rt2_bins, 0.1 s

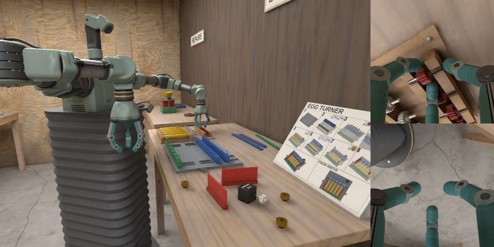R 340 -296 164, 0 -1 -100, 43 -90 1, 37, tips 0 -26 146, 23 13 147, -23 13 147. L 376 594 35, 0 -1 -100, 86 51 0, 36, tips 0 25 146, 22 -13 147, -23 -13 147. Base. Camera 728 -919 387, -29 93 -21, 96 29 -2

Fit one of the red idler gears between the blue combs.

0 128 128 128 128 128 128 190 128 128 128 128 128 128 128 128 128 128 128 128 128 128 128 201 128 128 128 123 131 128 133 131 128 128 128 128
